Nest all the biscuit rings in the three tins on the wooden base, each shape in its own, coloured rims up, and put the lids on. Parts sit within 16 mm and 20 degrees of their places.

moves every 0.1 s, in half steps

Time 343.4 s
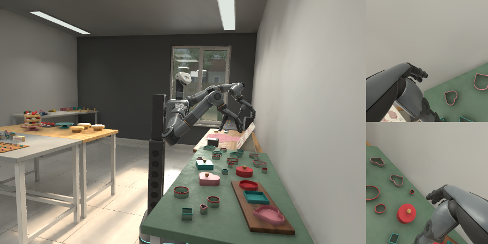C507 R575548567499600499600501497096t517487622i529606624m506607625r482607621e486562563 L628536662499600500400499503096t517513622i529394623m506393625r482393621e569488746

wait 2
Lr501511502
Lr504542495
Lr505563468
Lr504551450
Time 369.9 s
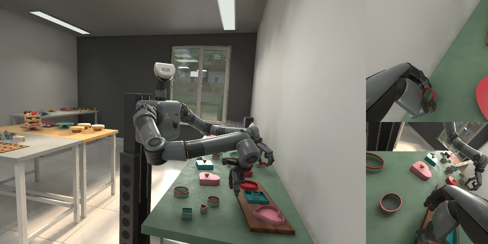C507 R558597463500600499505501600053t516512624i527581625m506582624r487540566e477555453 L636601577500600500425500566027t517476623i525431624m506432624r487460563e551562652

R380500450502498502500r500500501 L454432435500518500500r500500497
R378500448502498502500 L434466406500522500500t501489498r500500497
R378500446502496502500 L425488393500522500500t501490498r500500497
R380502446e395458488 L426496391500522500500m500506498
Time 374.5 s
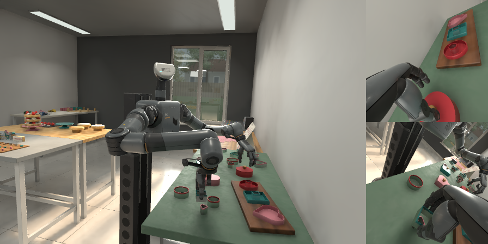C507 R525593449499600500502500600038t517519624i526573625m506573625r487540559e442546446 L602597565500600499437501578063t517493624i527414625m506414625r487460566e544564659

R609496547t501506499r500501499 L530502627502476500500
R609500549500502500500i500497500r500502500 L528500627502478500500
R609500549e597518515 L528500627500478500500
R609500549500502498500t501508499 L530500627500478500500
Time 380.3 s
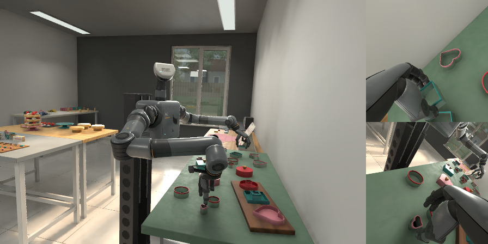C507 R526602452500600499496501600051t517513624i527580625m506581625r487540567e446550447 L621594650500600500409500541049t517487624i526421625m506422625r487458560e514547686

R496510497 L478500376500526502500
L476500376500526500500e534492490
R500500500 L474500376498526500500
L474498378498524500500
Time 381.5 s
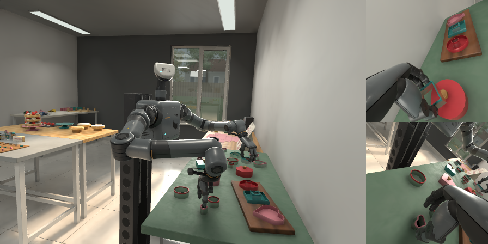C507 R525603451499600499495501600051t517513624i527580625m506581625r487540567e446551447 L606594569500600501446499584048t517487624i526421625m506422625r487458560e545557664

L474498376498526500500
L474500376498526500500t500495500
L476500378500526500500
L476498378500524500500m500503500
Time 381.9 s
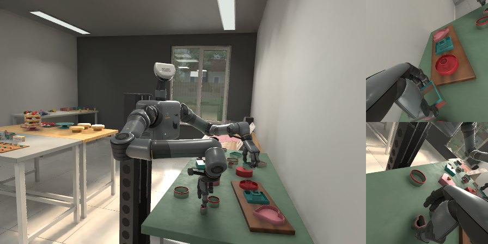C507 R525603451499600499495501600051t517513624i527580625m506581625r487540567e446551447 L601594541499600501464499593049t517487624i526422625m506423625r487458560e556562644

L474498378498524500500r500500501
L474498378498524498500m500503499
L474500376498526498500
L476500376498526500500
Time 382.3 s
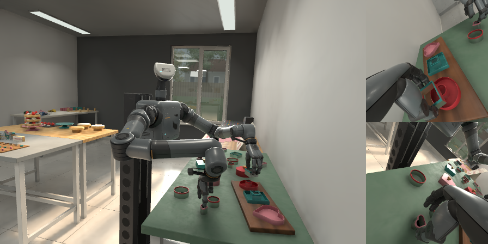C507 R525603451499600499495501600051t517513624i527580625m506581625r487540567e446551447 L595594514500600501482499598049t517487624i526422625m506422625r487458561e562562620

L476498378498524500500
L476498378498524500500t500493500r500500499
L477502382498524500500t500493499m500504499
L481506403498518500500
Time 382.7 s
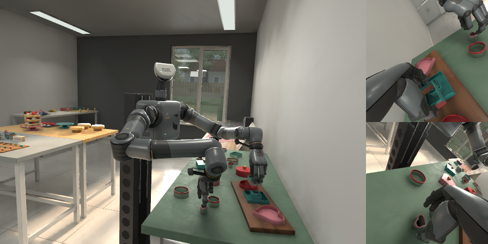C507 R526603451499600499495501600051t517513624i527580625m506581625r487540567e446551447 L590594487500600501502499600048t517487624i526422625m506422624r487458560e562555594

L487510432498510500500r500500499
L495506465
hold
hold
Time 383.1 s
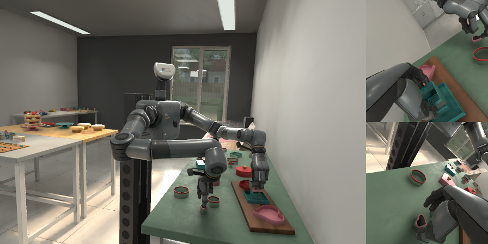C507 R525603451499600499495501600051t517513624i527580625m506581625r487540567e446551447 L588595477500600500506500600048t517487623i526422625m506422624r487458559e559552584

Lt500495500
Lm500503500r500500501
hold
R498502498t500501500m500499500 L502502500t500494500
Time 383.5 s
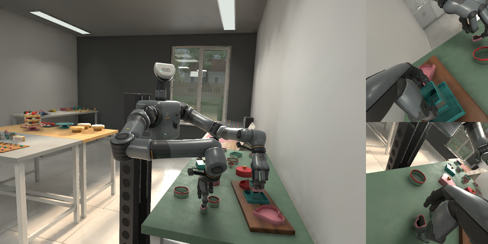C507 R525603451499600499495501600051t517513624i527580625m506581625r487540567e446551447 L588596478500600500506500600049t517487624i526422625m506422625r487458560e559553584

R499504494500502500500t500505500i500498500m500497500r500500499 L504506503500502500500
R499508492t500502500r500500501 L501512504
R499514496t500503500r500500501 L500514502502502500500
R498522498t501507499i500496500m500496499r500500498 L500520500
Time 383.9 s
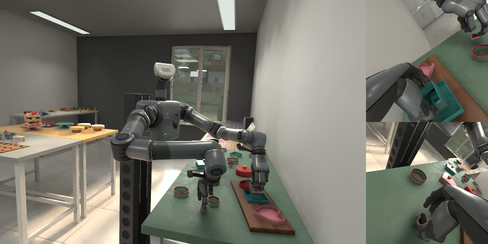C507 R525605450499600500496500600046t517516624i526578625m506578625r487540567e446551447 L589598478500600501507500600049t516487624i526422625m506422625r487458560e558553584

R500526500t500502500i500499500m500499500r500500499 L500524500
R500524500t500499500 L500530500
R500516502r500500501 L502534500
R500510500 L500530500t501495500
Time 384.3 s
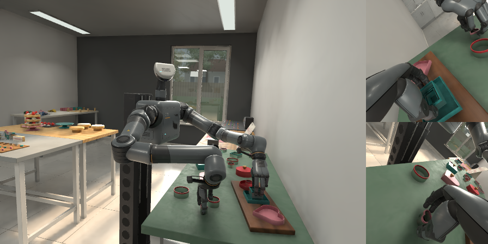C507 R525610450499600500496500600043t517518624i526577625m506577625r487540566e446553448 L589604478500600501507499600049t516487624i526422625m506422625r487458560e557555583

L500520500
L500510500
hold
hold
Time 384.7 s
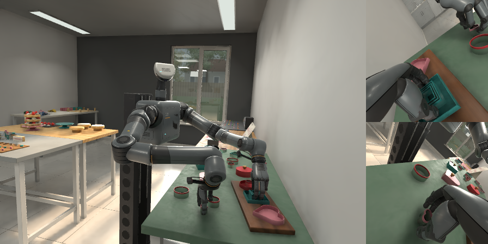C507 R525610450499600499496501600044t517517624i526577625m506577625r487540566e447554448 L589607478500600501507499600049t517487624i526422625m506422625r487458560e556556582

Rt500503500i500497500m500497500 Lt500496500
Rt500505500i499492500m500495500 Lt500499500i500501500m500501500
Rt500505500i500495500m500495500 Lt500501500i500499500m500499500
Rt500505500i500495500m500495500 L500496502t500501500i500498500m500498500
Rt500504500i500496500m500495500 L500480502t500502500i500497500m500498500
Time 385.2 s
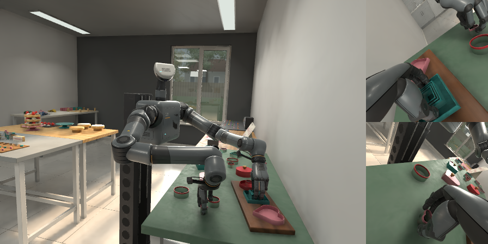C507 R525610450499600499496501600033t517522624i526571625m506571625r487540566e447554448 L589607478500600501507499600051t517489624i527421625m506421625r487458560e556556582

Rt500504500m500496500 L501464508t500503500i500497500m500497500
Rt500501500i500499500m500499500 L509458540t500505500i501494500m500493500r500500501
R500496502t500506499i500497499m500497499r500500499 L518462579500498500500t500510500i501490500m500488500r500501504
R499480504t501511497i500495498m500495498r500500497 L524476608498494502500t500507500r500501505e532518609
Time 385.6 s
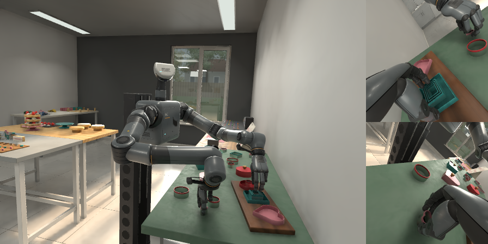C507 R525610450499600500496500600027t517524624i525568625m506568625r487540566e446553448 L591599486500600501507499600064t517494624i527414625m506413625r487459562e560557592

R502462502500504500500t501513497i500494499m500494498 L526492622498494502500r500501504e520520620
R506448501500516500500t501511497r500500497 L527500629500494500500r500500503
R510444499500532500500t501511498i499493499m500493498r500500497e481468491 L526500626502494500500
R517452496500548500500r500500497 L519500628502494502500r500500501
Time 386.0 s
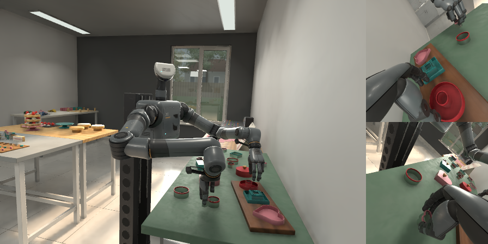C507 R527600450499600499509501600024t517527623i525567625m506568624r487540562e444548446 L596598513501600500502500600073t517498624i528409625m506408625r487459566e563561618

R525464495500556500500t501509498i500495499m500494498r500500497 L515502629500494502500
R531474496500560500500t501508498i500497499m500496499r500500497 L511502631500494500500
R535480497500562500500t500506498i500498499m500497499 L507502632502494500500
R539488495500562498500t500505499r500501498 L503502630502494502500
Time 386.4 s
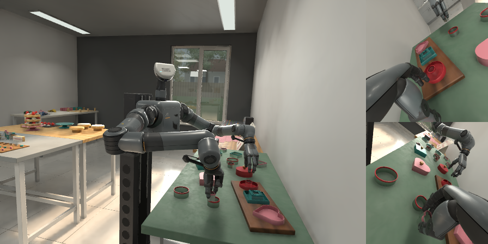C507 R533594449498600499551501586024t517526623i525566624m506568625r487540559e439545446 L598597541501600499497501600073t517498624i528409625m506408625r487459567e557561643

R541494493500560498500t500504499m500497499 L503502630502494502500
R541498493500560500500t500507499m500496499r500502499 L501502629502492502500
R541498495500562500500t500509498i500497499m500495498e492484499 L497500629502492502500
R541500497500562498500i500496499 L491500630500494500500
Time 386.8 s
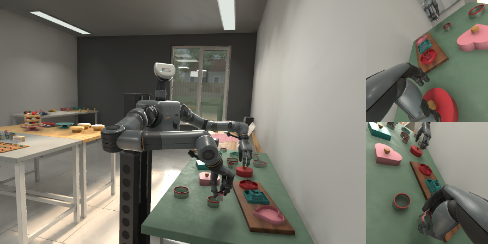C507 R542593448498600500584501554025t517526623i525566624m506568625r487542557e437542446 L598598569500600500491500600073t517498624i528409625m506408625r487459567e545555664

R541500495498560498500t501509498r500501499 L487502631500494500500
R541500495498560500500 L483502629502494502500
R543500496498562500500 L483500627502494502500
R545502496498562500500 L483502627502494502500
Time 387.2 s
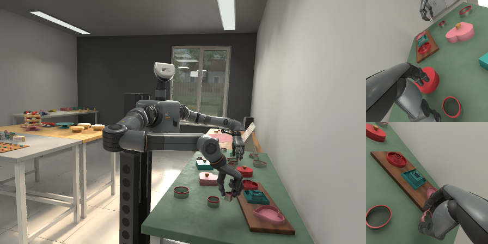C507 R551593447499600500599501510024t517526623i525566624m506568624r486543556e439543446 L594597597500600500487500599073t517498624i528409625m506408625r487459567e528543681

R545502496498560500500 L483502627502494500500
R543502496498560500500 L479502628500492500500
R543500496498562500500 L475502630500492502500
R543500496498562500500 L471502629502494502500
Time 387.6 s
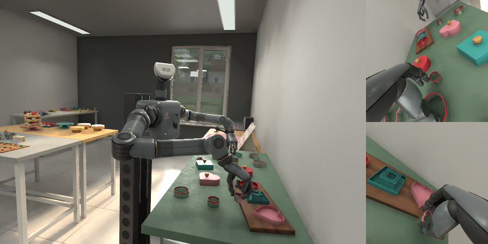C507 R561593445499600500594501465024t517526623i525566624m506568624r486543556e448552447 L589598624501600499482501598073t517498624i528409625m506408625r487459567e509541688

R543502496498562500500 L469502627502494502500
R543502496498562502500 L467502627502492502500
R543502496498562502500 L467502627502492500500
R543500496498562502500 L467506627502492500500e443504501
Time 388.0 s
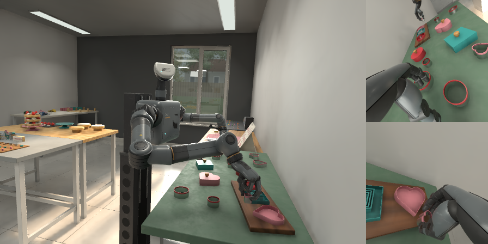C507 R570593444499600501567501426024t517526623i525566624m506568624r486543556e464560451 L582597651501600500477501597073t517498624i528409625m506408625r487459567e493546690

R543500496498560502500 L468514621502494502500
R543500494498560500500 L476528592500496502500
R543502494498562500500 L485540554500496502500
R543502496498562502500e591490542 L493530523
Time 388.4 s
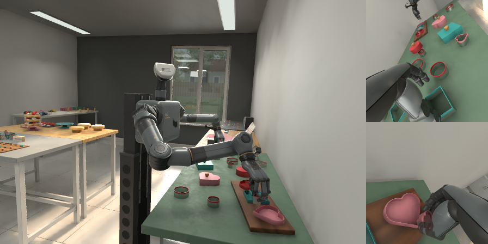C507 R579593443500600500527500404024t517526623i525566624m506567624r486543556e483562459 L576603671500600499474501597073t517498624i528409625m506408625r487459567e486547689

R543502496498558502500
R541504495498542500500
R535506497500526500500
R519502496
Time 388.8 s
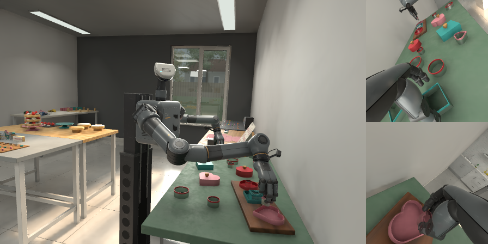C507 R588595442499600500494500400024t517526623i525566624m506567624r486543556e499559468 L576604671500600500474500596073t517498624i528409625m506408625r487459567e486548689

R506500499498502500500
hold
L500500500
hold
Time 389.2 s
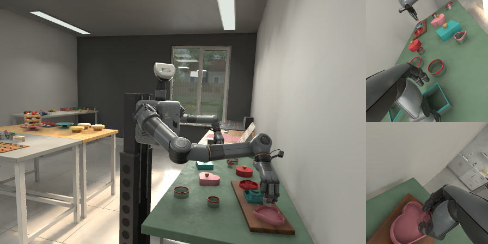C507 R589594442499600499493499400024t517526623i525566624m506567624r486543556e500558469 L576604671500600500474500596073t517498624i528409625m506408625r487459567e486548689

R499504496502492502500 L500508502
R499510494504488503500 L499516504
R499512496502490502500 L500522502
R500514498 L500526500
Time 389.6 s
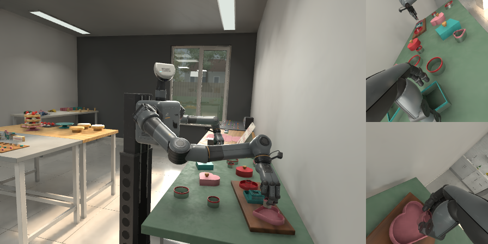C507 R588596441498600501499501400024t517526623i525566624m506567624r486543556e499558468 L576607672500600500474500596073t517498624i528409625m506408625r487459567e487549689

R500522500 L500524500
R500528502 L500518500
R500532500
R500532500
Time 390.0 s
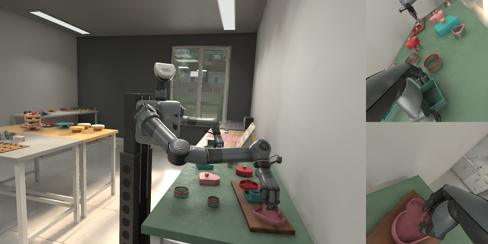C507 R588602441497600500500500400024t517526623i525566624m506567624r486543556e499560469 L576611672500600500474500596073t517498624i528409625m506408625r487459567e487550688

R498524500
R498514500
R500506500
hold
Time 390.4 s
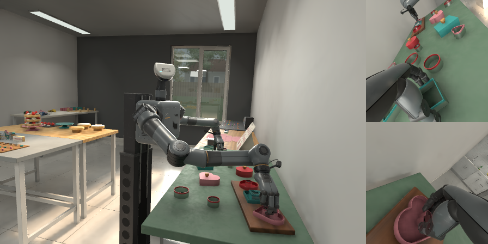C507 R588606441497600500500500400024t517526623i525566624m506567624r486543556e498562470 L576611672500600500474500596073t517498624i528409625m506408625r487459567e487550688

hold
L500500500
hold
R500500500502500500500t500505499i500498500m500497499 Lt500496500i500504500m500505500
Rt500499500i500499500m500499500 Lt500491500
Ri500501500m500501500 Lt500496500i500504500
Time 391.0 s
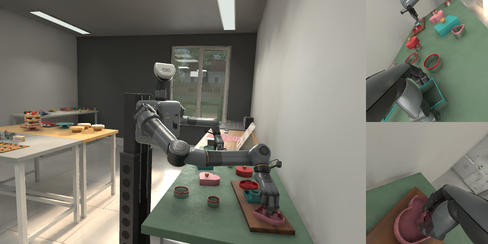C507 R588606441497600501500501400026t517525623i525567624m506568624r486543556e499562470 L576611672500600500474500596064t517493624i527412625m506412625r487459567e487550688

Rt500499500i500502500m500502500 Lt500497500i500504500m500505500
R500490500t500499500i500503500m500503500 Lt500498500i500504500
R500472500t500497500i500503500m500503500 Li500501500m500501499
R495452505500492500500t500493500i501507500m500507500r500498504 Lt501490500i500503500m500504499r500500498
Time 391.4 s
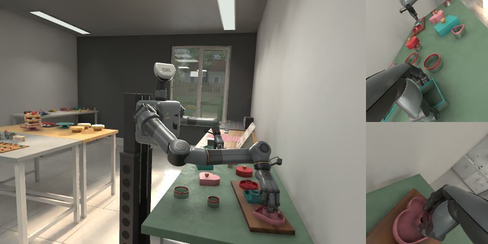C507 R589602441497600501500501400032t517522623i526570624m506572624r486543556e499561470 L576611672500600500474500596060t517491624i527415625m506415625r487459567e487550688

R488440513498476498500i501507500r500497506e472488466 Lt501482498i500507499m500508498r500500497
R479444523498460498500r500498507 L498488500t501480498i499510500m500510499
R471458537500448498500t500498500r500499506 L498470500t501480497i499512499m500512498r500500497e497482506
R464476546502440498500r500500504 L502446488t501484498i499510500m500510499r500500497e499480506
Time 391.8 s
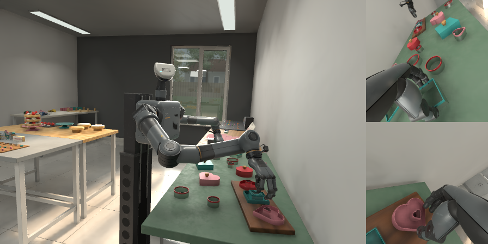C507 R584591448499600500532500405043t517517623i526576624m506577624r487540565e489560461 L576607672500600500473500596057t517489624i527416625m506416624r487459563e487548689

R461488549500438500500 L508420469500502500500t501487499i499508500m500508499e503478506
R459496551500438500500r500500501 L518424438500504500500t501489499i500506500m500506499r500500497e515480506
R461500551502440500500r500500501 L527454405500506500500t500491500i500504500m500505500e534486504
R461502551502440500500 L534480383500506500500t500492500m500504500r500499497e550488503
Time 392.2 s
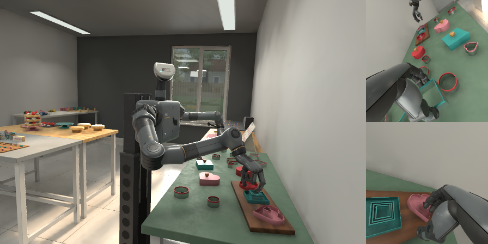C507 R575590459499600499572500430043t517517623i526576624m506577624r487540566e473561454 L581594656500600500477500597058t516490624i527416625m506416625r487459559e490544690

R461502551502438500500 L537494376500506500500t500493500e558486502
R461500551502438500500 L535500373498506500500e569484497
R461498551502440500500 L535500373498506498500t501491499m500505499r500499499e575478494
R461500551502440500500 L533500373498506498500t501490499r500499499
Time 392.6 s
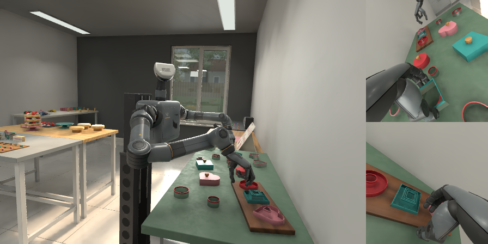C507 R566590470499600499595500470043t517517623i526576624m506577624r487540567e460558450 L589594628500600500481499598058t516491624i527416625m506416625r487458557e505540690

R461502551502438500500 L531500373498506500500
R463500550502440500500 L527498374498506500500t501491500
R464500546502442500500 L522498380498506498500t501492500m500504500
R464500546502444500500 L520500382498506498500t501494500i500503500e578526460
